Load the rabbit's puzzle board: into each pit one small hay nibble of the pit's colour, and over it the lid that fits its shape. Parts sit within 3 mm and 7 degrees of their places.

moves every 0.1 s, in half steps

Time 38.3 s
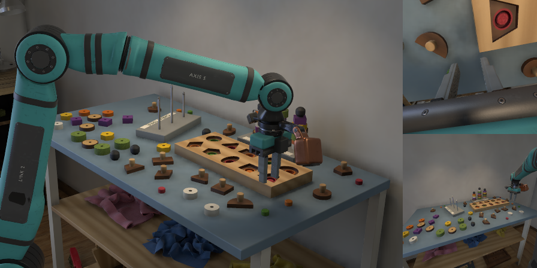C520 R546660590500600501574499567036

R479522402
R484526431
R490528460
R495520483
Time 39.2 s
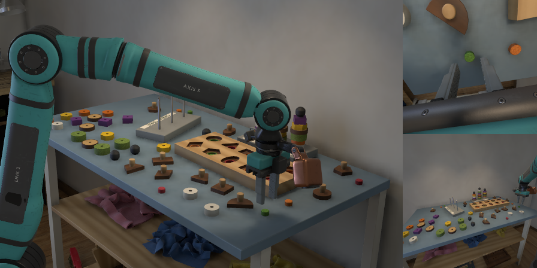C520 R543666576500600501574499567036

R496524501498500502500
R496536501
R496536501
R498528502
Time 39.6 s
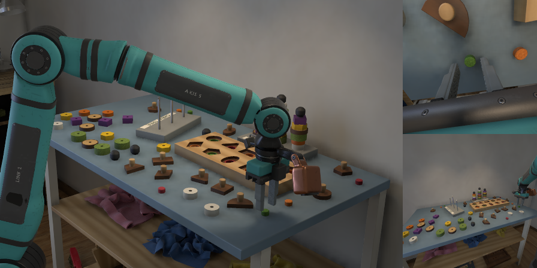C520 R543672576499600500574501567036

R498520502
hold
hold
hold
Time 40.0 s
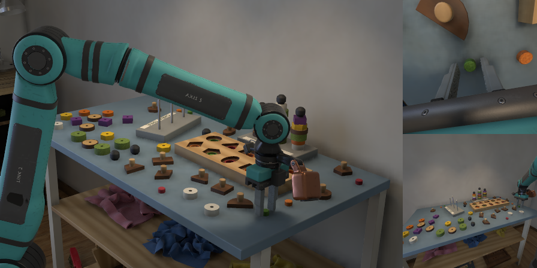C520 R543675576499600500574501567036

R498498502500500498480
hold
hold
hold
R498494500
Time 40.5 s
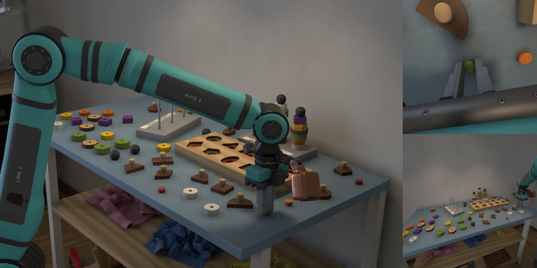C520 R543675576500600500574500567019

R498480502
R499460508
R502436525
R507418546
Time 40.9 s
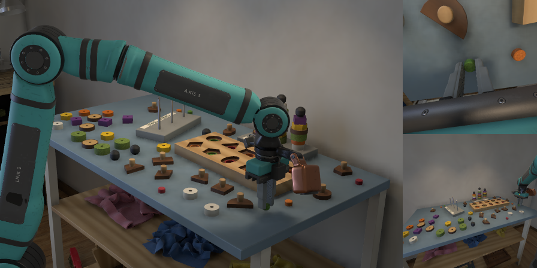C520 R543669577500600500574500567019

R511418573
R514428593
R515446610
R518462618
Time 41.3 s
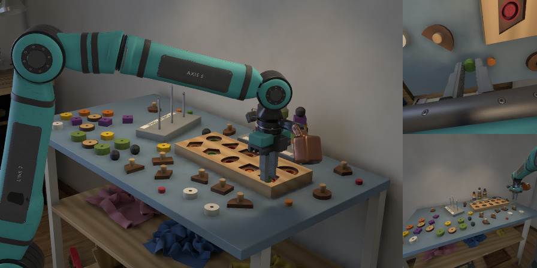C520 R546657592500600499574500567019

R517478624
R515488624
R515498626
R515504626
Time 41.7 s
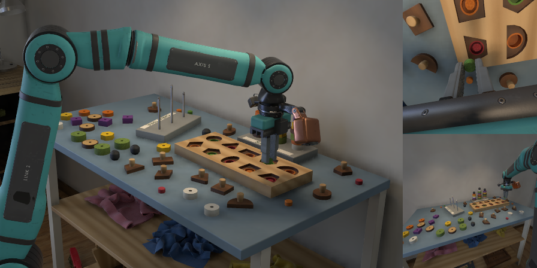C520 R548654613500600499574501567019

R515512624
R516518620
R514526607
R512532591
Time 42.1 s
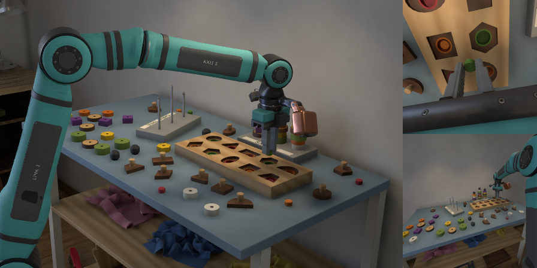C520 R551657634500600499574501567019

R509536560
R505534533
R500522512
hold
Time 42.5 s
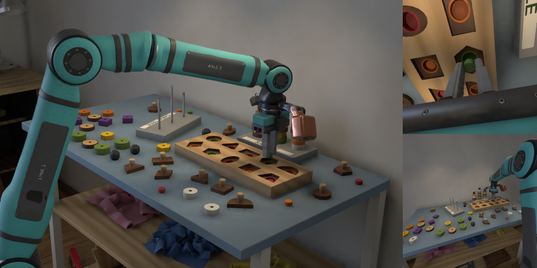C520 R553664642500600500574500567019

hold
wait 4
R500498498
hold
hold
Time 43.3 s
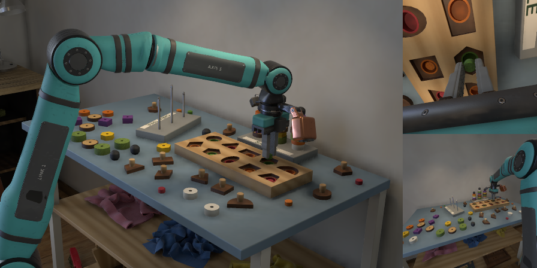C520 R553664642500600500574500567019

hold
R498504498
R498510498
R498518498
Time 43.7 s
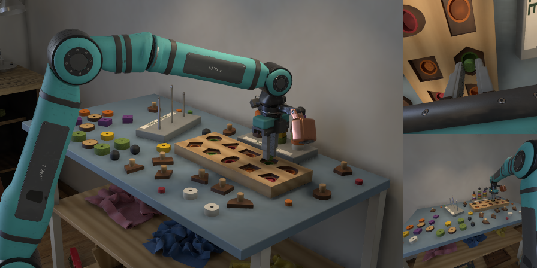C520 R553665642500600500574500567019

R498520500
R498518500
R498514500
R498510500
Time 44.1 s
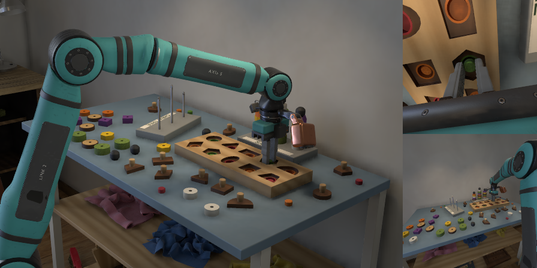C520 R553669642500600500574500567019

R498506500500500500510
R498500500500500500504
hold
hold
R500494498
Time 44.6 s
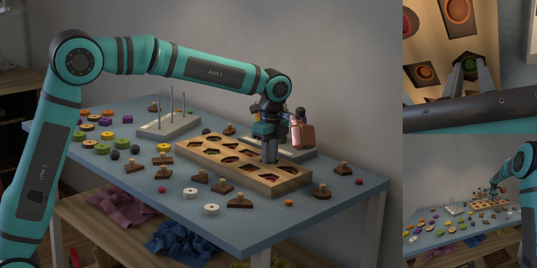C520 R553669642500600500574500567023

R501480496
R500462490
R501446470
R505442444500500500513
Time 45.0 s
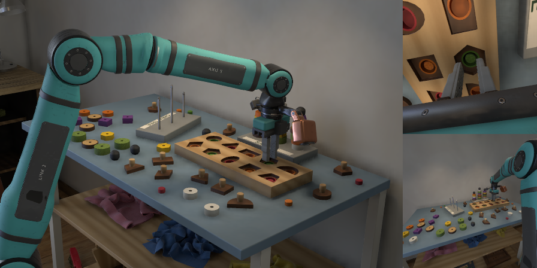C520 R553665640500600500574500567023

R510450412
R512466386
R514482371
R515494367
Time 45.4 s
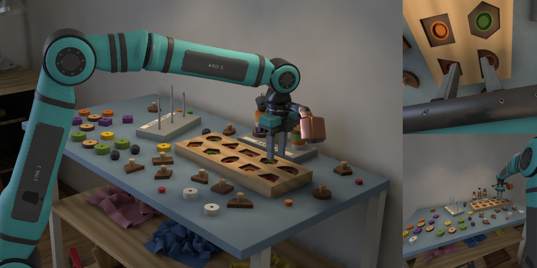C520 R555658623500600500574500567036

R515504367
R514512369
R513522377
R511528390
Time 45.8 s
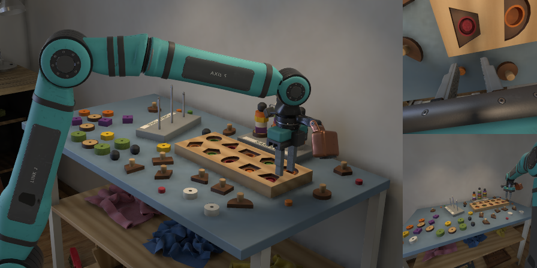C520 R558660600500600500574500567036

R508532422
R503532452
R499522480
R499510494
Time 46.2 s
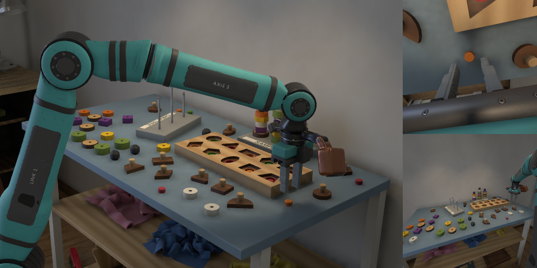C520 R560666589500600500574500567036

hold
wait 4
R497498504
hold
hold
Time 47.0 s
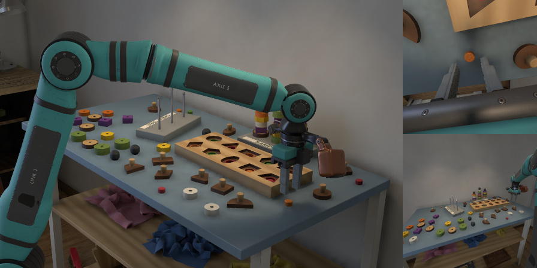C520 R560666589500600500574500567036

hold
R496510501
R496524501502498500500
R496536501
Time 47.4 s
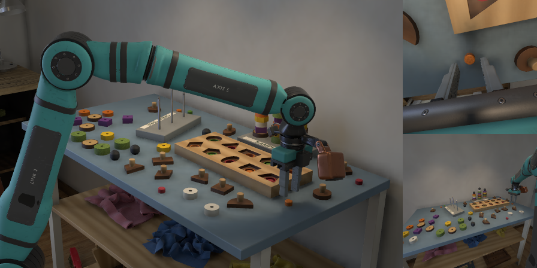C520 R560669590500600500573500568036

R498538500
R498530500
R498520502
hold
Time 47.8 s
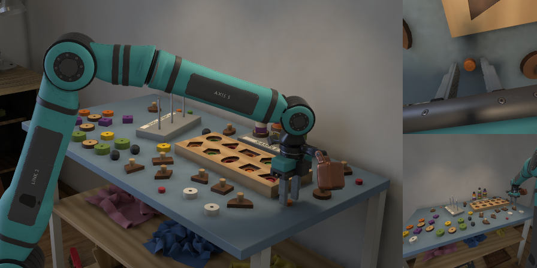C520 R560674589499600501573500568036

R498502502
hold
R498498500500500500480
hold
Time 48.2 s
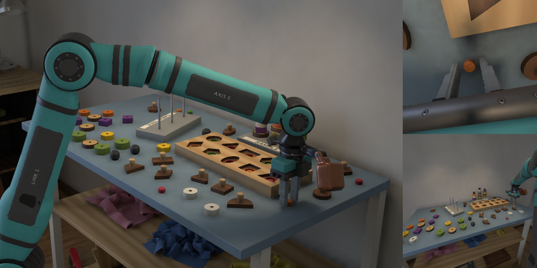C520 R560675589499600501573500568022

hold
hold
R498494502
R497478504
R498456510
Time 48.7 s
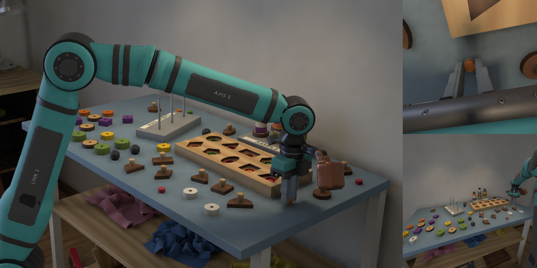C520 R560673590499600501573500568019

R504430529
R508414552
R512418581
R517432602
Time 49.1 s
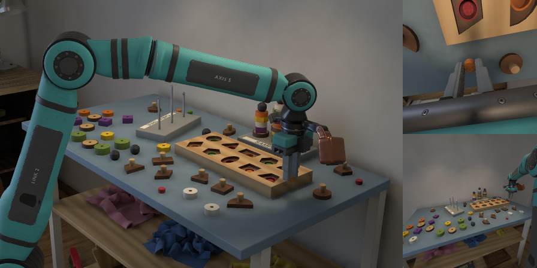C520 R561660599500600501573500568019

R518460620
R519486626
R516510618
R513526599
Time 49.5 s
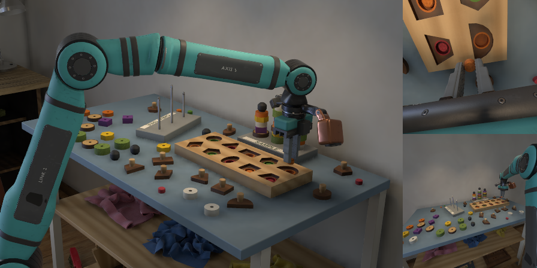C520 R564658620499600500573500568019

R510536566
R504534537
R502524514
hold
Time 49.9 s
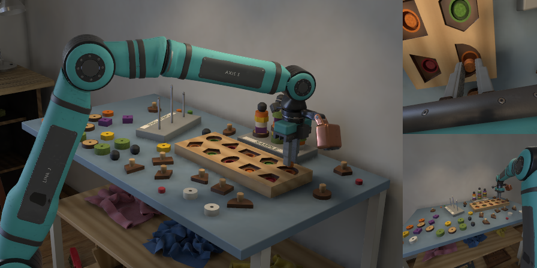C520 R566664627499600500573500568019

hold
R498498500
hold
R498498500
R498504500498502498500
R498512500
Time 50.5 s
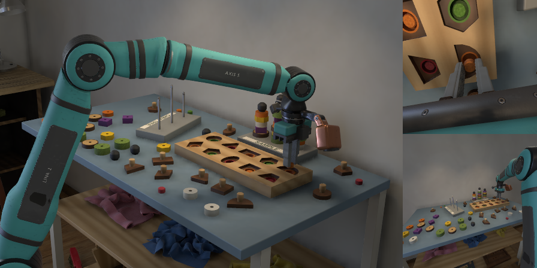C520 R566664627500600500574500568019

R498516500
R498514500
R498510500
R498504500500500500508
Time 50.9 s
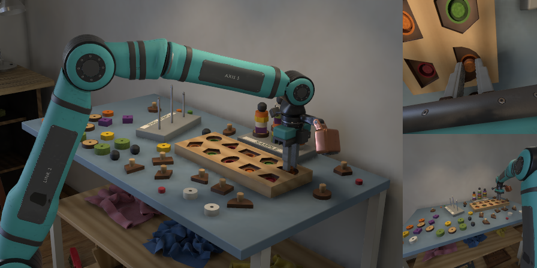C520 R565667627500600500574500567019

hold
hold
hold
R498494500
R500482500
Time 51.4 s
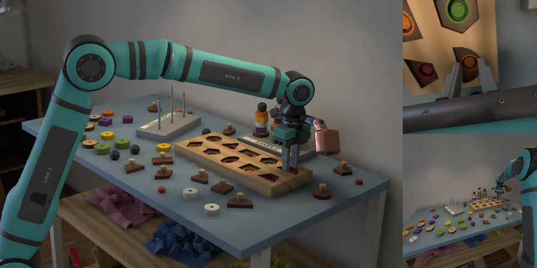C520 R566667627500600500574500567027

R506466499
R527458496
R550460494500500500509
R580470492
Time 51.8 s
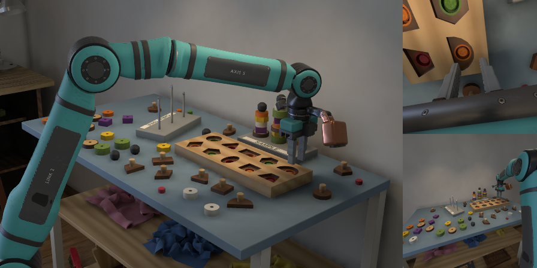C520 R571661626500600500574500567036

R603480490
R617490488
R623496487
R623502487
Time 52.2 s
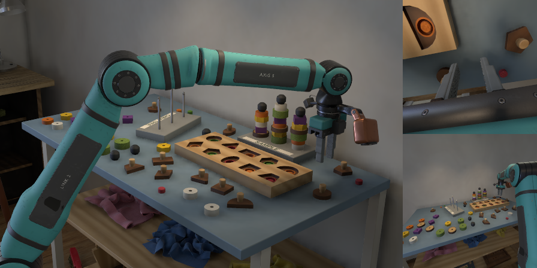C520 R592659625500600500574500567036

R621508489
R611518489
R597526491
R568530492
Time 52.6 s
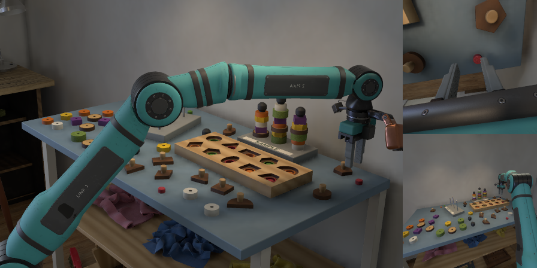C520 R611663623500600500574500567036

R539528496
R514516498
R504506501
hold
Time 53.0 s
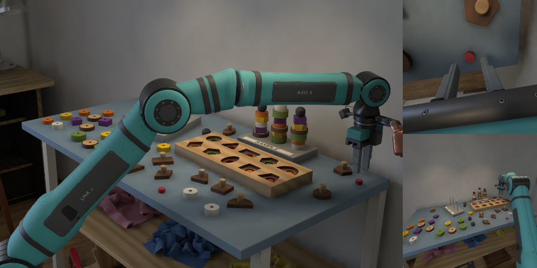C520 R614666623500600500574500567036

hold
R498512502
R496524501
R496536501
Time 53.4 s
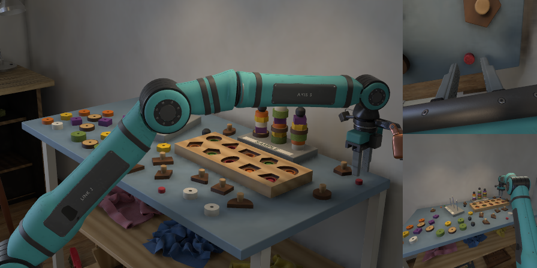C520 R614669623500600500574500567036

R496536499
R498530500
R498520500
hold
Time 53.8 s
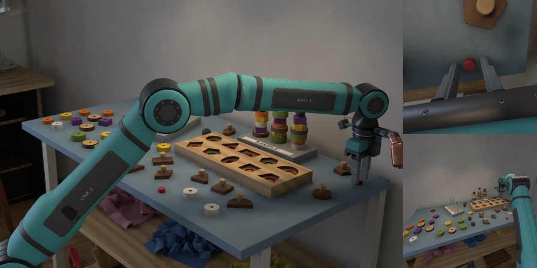C520 R614675623500600500574500567036

hold
hold
R498496502500500498480
hold
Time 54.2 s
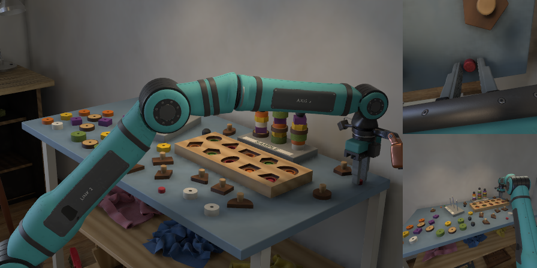C520 R614675623500600500574500567019

hold
hold
R498494500
R496480501
R491460503
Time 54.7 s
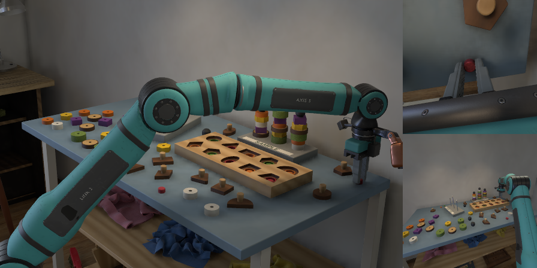C520 R614674623501600500574499567019

R476436508
R455424513
R426426521
R403436527
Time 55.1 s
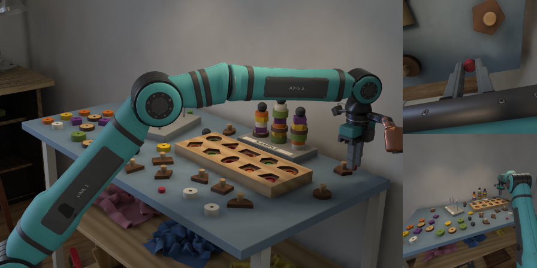C520 R608663625501600500574499567019

R386454531
R377468534
R373480533
R372486531
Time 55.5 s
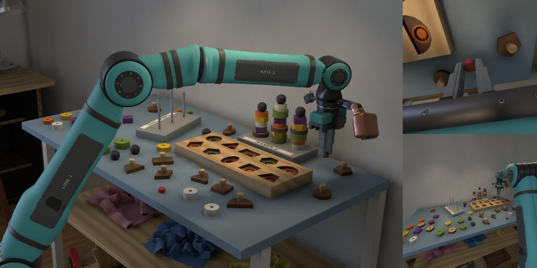C520 R588657630501600500574499567019

R370492530
R370494530
R370496530
R372498531
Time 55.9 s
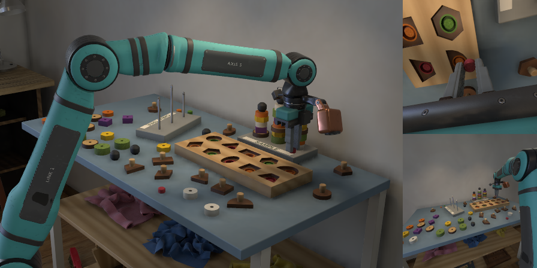C520 R565656635501600500574499567019

R372500529
R372502531
R372506529
R374510529
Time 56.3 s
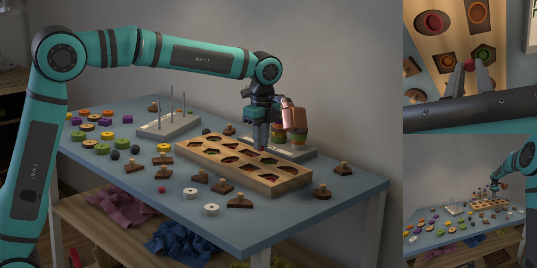C520 R543657640501600500574499567019

R389518525
R408524522
R439530515
R464532509
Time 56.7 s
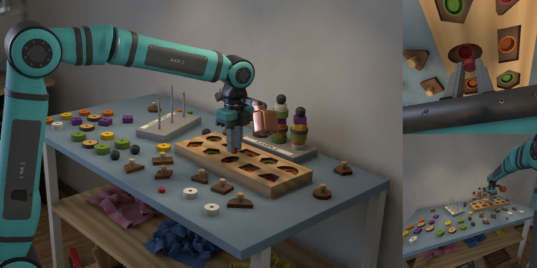C520 R526661644501600500574499567019

R483522503
hold
hold
hold
hold
